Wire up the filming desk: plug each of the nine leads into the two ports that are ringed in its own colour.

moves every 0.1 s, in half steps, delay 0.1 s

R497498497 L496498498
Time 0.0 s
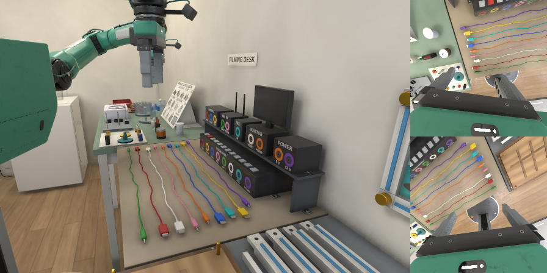C517 R468513398499600499498499400110e446471308 L448521518500600499498499400110e366477561

B500500505
B500501517
B501502534
R496498503 B501503549
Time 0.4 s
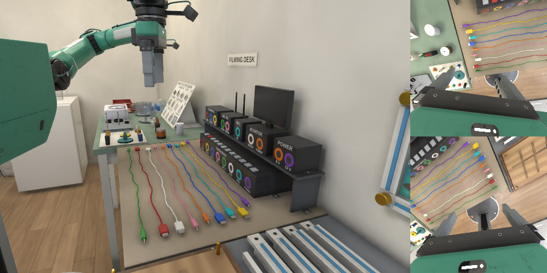C517 R469513401499600499502499400110e448471311 L444521522499600500501500400110e363478562

B501504560
B501504565
B501504567
B500504564
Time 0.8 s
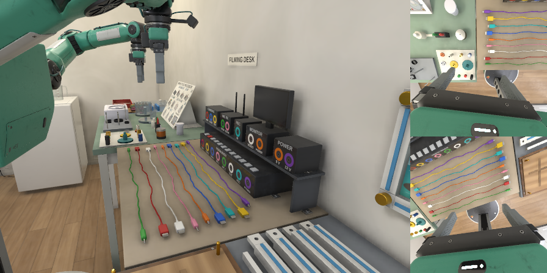C517 R467513427499600499520499402110e463471332 L421522540500600499520499402110e336478564

B500503555
B501502542
B501501527
B500501512
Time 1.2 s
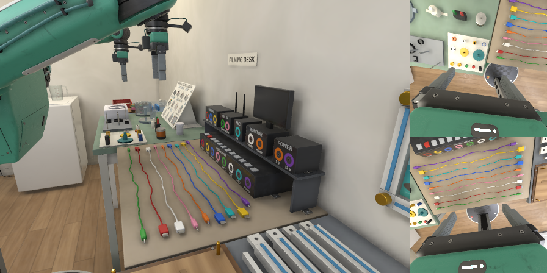C517 R463513446500600499535499406110e473471353 L400521552500600499534499406110e310478562

hold
hold
hold
L499498499
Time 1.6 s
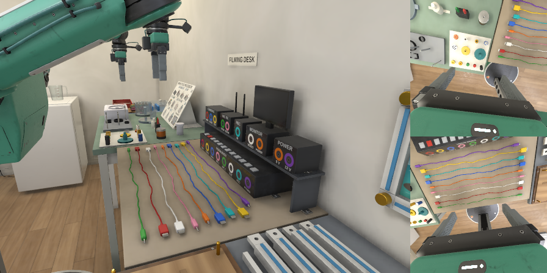C517 R462513448500600499536499407110e475471356 L399521552500600499535499406110e307478561

hold
hold
hold
hold
L500498500503502497500
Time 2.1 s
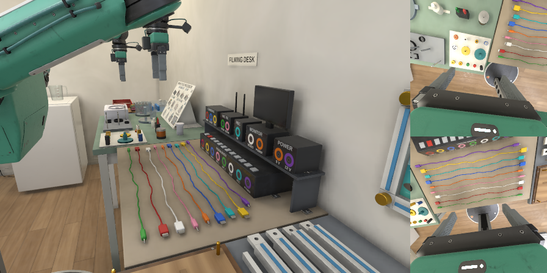C517 R462513448500600499536499407110e475471356 L399521552500600499535499406110e307477561

L507500504504504493500e499498499
L513500507504506490500e497496497
L517498511509510486500e494498497
L521498516513514482500e493504499
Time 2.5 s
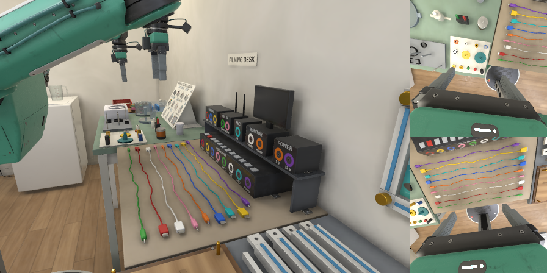C517 R462513448500600499536499407110e474471356 L402522554507600503530501405110e305478561

L527496519516516479500e490504498
L532494522519520476500e489502497
L538488524521524473500e487502496
L542482526527528471500e486508497
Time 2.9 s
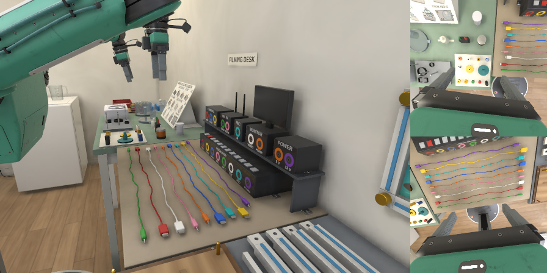C517 R462513448500600499536499407110e475471356 L408521559523597513519508402110e303479561

L544476527531532469500e483512497
L546470525536536468500e480512497
L549460522541538465500e479514496
L549450516547542465500e480518497
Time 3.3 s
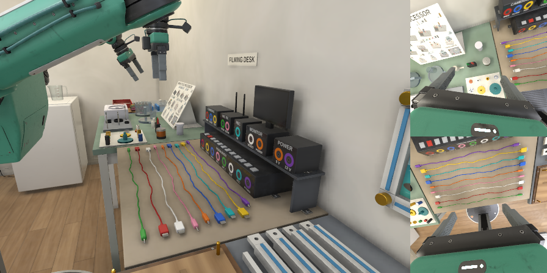C517 R462513448500600499536499407110e475471356 L418516565549583526498530405110e299481560

L548442506553546465500e480520497
L547434496558548465500e480520497
L543428483564548465500e482524498
L537422466568550464500e482528498
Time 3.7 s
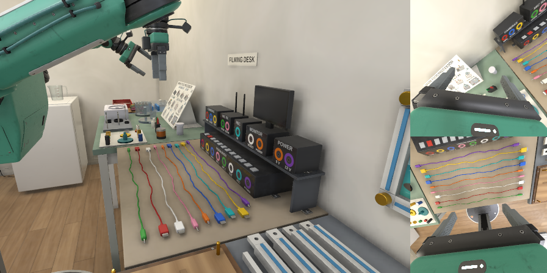C517 R462513448500600499536499407110e475471356 L429503566578554531481568429110e295484559

L530420451574552464500e483532500
L522420434577552461500e487536501
L516426417578550460500e494536506
L509436401575550457500e501542510
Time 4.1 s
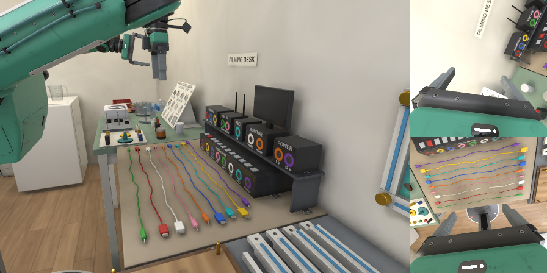C517 R462513448500600499536499407110e475471356 L436485552599509512492599493110e290492558

L503454391568550458500e511548514
L498474390560548464500
L495494390550548471500
L493514390544550476500e538536522
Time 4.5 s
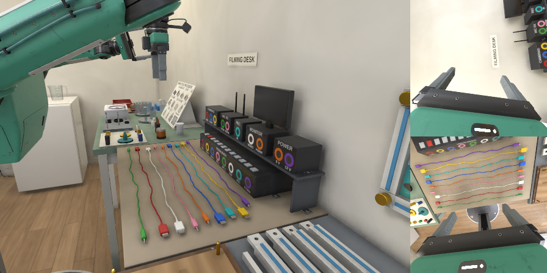C517 R462513448500600499535499407110e475471356 L436478532597486478521592532110e292500560

L490532390543550483500e542534523
L487548390543550489500e549530525
L481564389547552493500e554526523
L474576394551554498500
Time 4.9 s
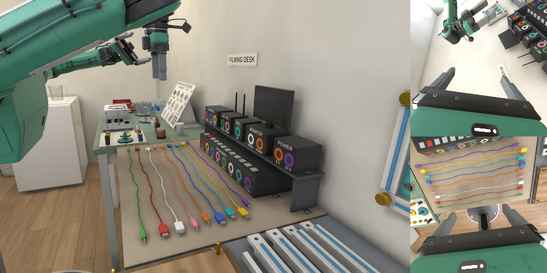C517 R462513448500600499536499407110e475471356 L434487508579489440547575547110e300507565

L466590402555554499500
Re500500503 L461600415559556501500e566512519
L458608432565554503500e572502519
L454624444578560505500e583496519
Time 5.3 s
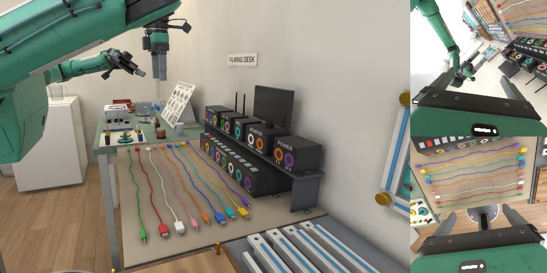C517 R463513448500600499535499407110e474471356 L427505490551516416566555551110e312511569

Re500500500 L461616474575552508500e579490515
L467602504569542508500e571484506
L473588524569538508500e565480506
L478576538568532509500e566474502
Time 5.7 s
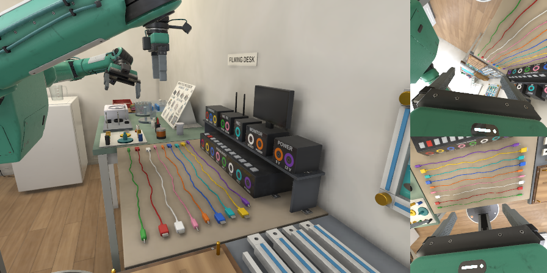C517 R463513448500600499535499407110e474471356 L419531486518565426583530546110e327509572

L487562549565526509500e558476502
L494546557561522508500e551474501
L497532559557518506500e550474496
L499520559554514506500e544472496
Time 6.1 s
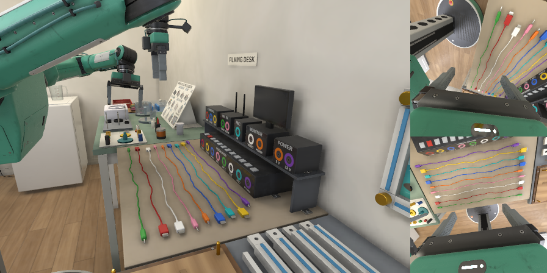C517 R463513448500600499536499407110e474471356 L417543498502592462591515540110e339504572

L501510558548510506500e541474493
L504502552542506506500e534474495
L502496545537506503500
L502494537530504502500
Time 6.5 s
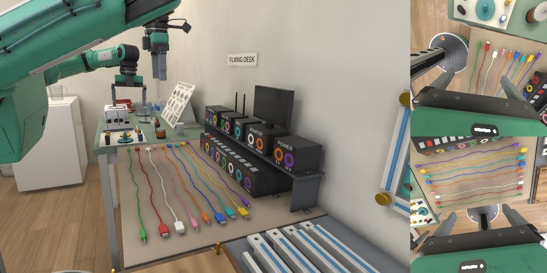C517 R462513448500600499536499407110e474471356 L418546511496600495593505537110e347498571

L501492527524502502500
L501492518518502502500
L501494510511502500500
L500496503
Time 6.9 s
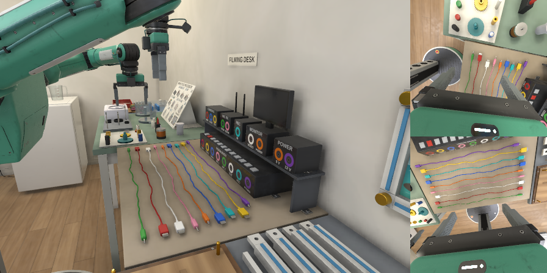C517 R462513448500600499536499407110e474471356 L418544517495599512594500535110e350496571

hold
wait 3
L499496496
L497496494
hold
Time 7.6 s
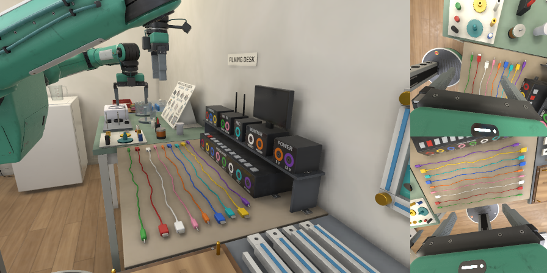C517 R462513448500600499536499407110e474471356 L419544517495599513594500535110e350495571

hold
R502506484501506499460 L513508504503500500460
R503516469501514496460 L528520512506500503460
R508528451501522493460 L545534517507500504460e540500495
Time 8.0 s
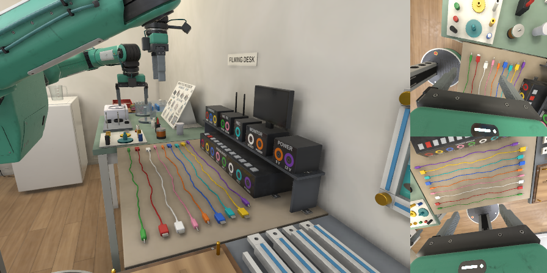C517 R463514446500600499532499405084e474471355 L420546518495599514594500535091e351495571

R511536436503530492460 L559546526510500504460e552502491
R512540429503534492460 L568552532511500503460e557508489
R512540427502534490480 L570554532511500503500
R512542427500534492500 L572554533511500503500
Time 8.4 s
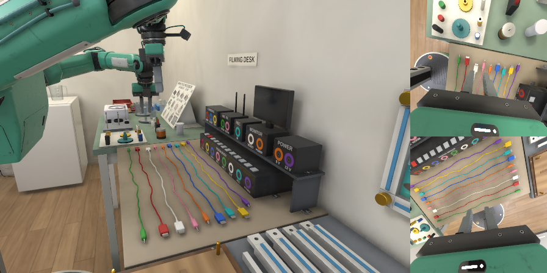C517 R465523433507600500510500401027e474473342 L434556524492598520594501535021e362496569

R511542428500534492500 L573556535511500503500
R512542427499536490500 L573556535513500502500
R512540427499536490500 L573554535513500502500
R509542427499534490500e486516443 L572554533513500504500e570516468
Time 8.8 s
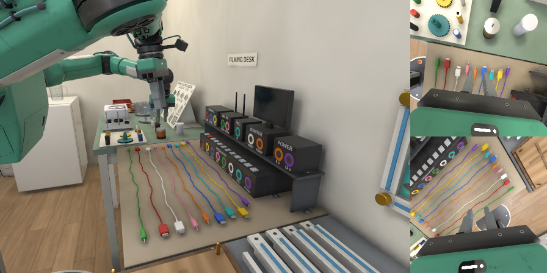C517 R468532417514599497484499401027e473477328 L450569532489595529593500536021e375500565

R511542428497534491500e485516448 L572554533513500504500e571518467
R512540427496536490500e485518450 L573554535511500503500e568524464
R512542427496536490500e484522452 L570556535510500502500
R511542428494534491500 L562554529508500500500
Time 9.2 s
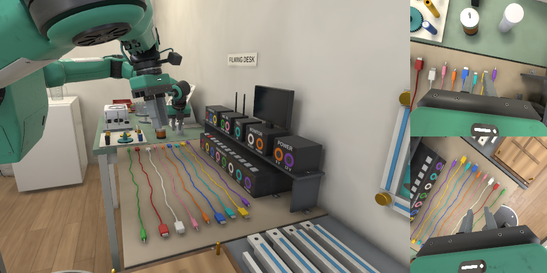C517 R471542401520598491458500409027e469481315 L466581539485592536593501536021e390504558

R511542428494534491500 L551548523506500500500
R511540428494534491500 L537540517
R511540428493534493500 L524530510
R509542429493536493500 L511514503501502499500
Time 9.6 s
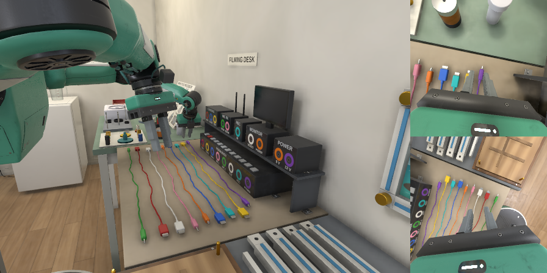C517 R474551385522596482436500423027e465487304 L476591544484591539593501536021e400511552

R509542429493536493500e482524467
R511542428492534494500e481522466 L497498500
R511542428490534493500e481522466
R509540432492534494500
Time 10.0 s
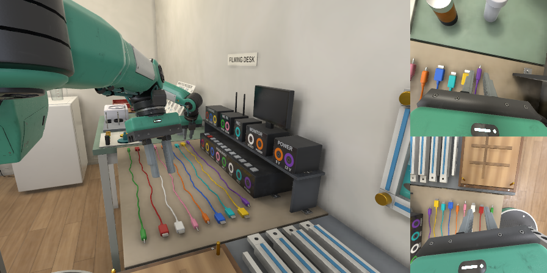C517 R477562368520593469416500446027e459494294 L478592544485591540593500536021e401512550

R509534438493530496500
R506526449493524496500
R503518466494516497500
R500508486
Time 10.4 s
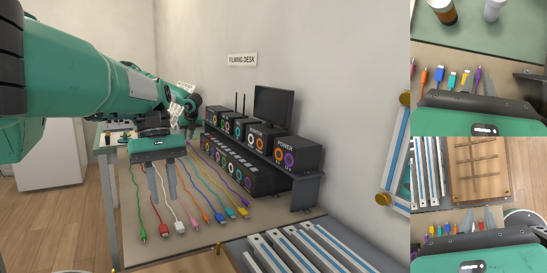C517 R479568357516591461408500461027e456498289 L478592544485590540593500536021e401512551

R499500496499502499500
R497498500
hold
hold
hold
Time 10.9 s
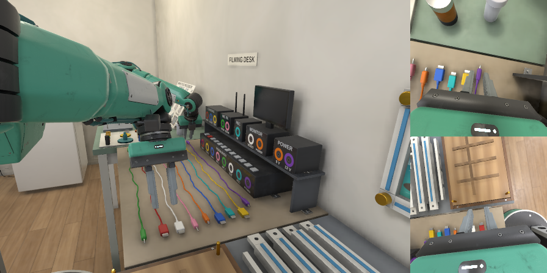C517 R479569356516590460407500463027e455498288 L478592544485591540593500536021e401512551

L499500501
R496496501 L497500503
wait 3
L500500500
L503502500500502500500
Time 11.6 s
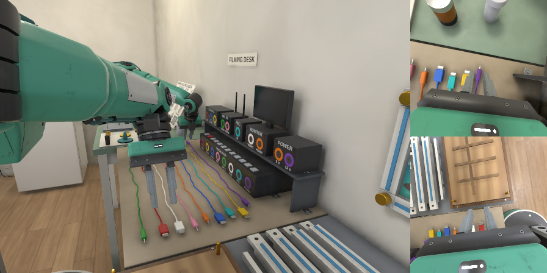C517 R479569356516590460407500463027e455498288 L477593544485591540593500536021e401512551

L506506500500504500500
L503508500
L500508500
L497508500
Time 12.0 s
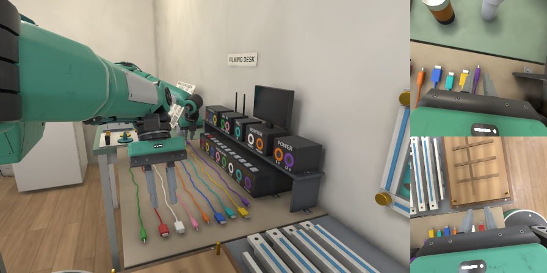C517 R479569356516590460407500463027e455498288 L479594544485590540594500534021e402513550

L497510500
L499510499
L499510499
L497510500
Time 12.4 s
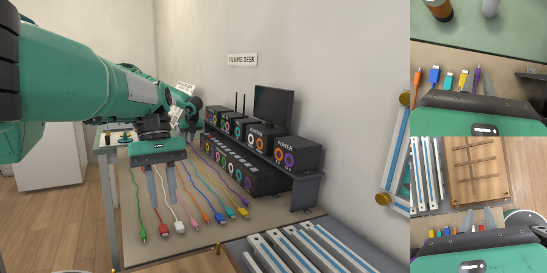C517 R479569356516590460407500463027e455498288 L479597544486590540594500534021e402514550

L497510500
L497510500
L499510501
L497498500
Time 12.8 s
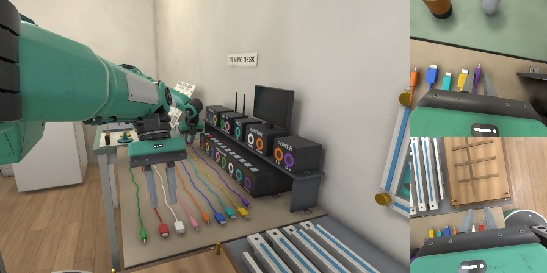C517 R479569356516590460407500463027e455498288 L479599544486590540594500534022e403515549

hold
hold
hold
hold
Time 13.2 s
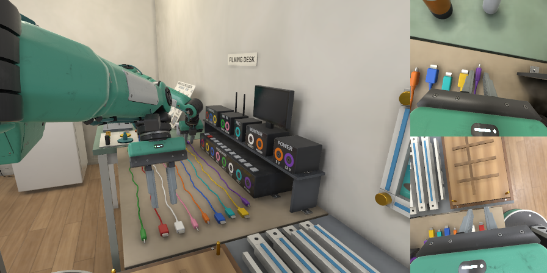C517 R479569356516590460407500463027e456498288 L479599544486591540594500534021e403515549

L499498501
L499498501500500500478
hold
hold
hold
